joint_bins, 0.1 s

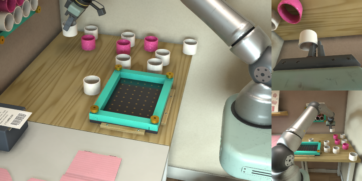R joints 22 55 -4 56 22 44 -37, 774 -278 115, 50 0 -87, -1 100 0, 5. Torso joints 477. Camera 204 1015 747, 18 -81 -55, -97 -23 3

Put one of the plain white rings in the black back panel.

127 114 130 154 131 116 124 1 128
